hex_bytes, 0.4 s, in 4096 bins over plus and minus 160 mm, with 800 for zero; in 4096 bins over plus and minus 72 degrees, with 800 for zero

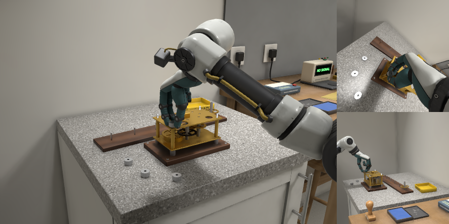R 15 254 673, 0 100 0, -54 0 84, 10, tips 15 33 124, 24 60 126, 6 56 124, -10 40 60, -21 40 55. Base. Camera 1227, 0 32 95, 100 0 0

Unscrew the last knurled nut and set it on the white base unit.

7FC8097FF8007F7319FFF80080080080080080080080080080180C7D87FB80E7E2800800800
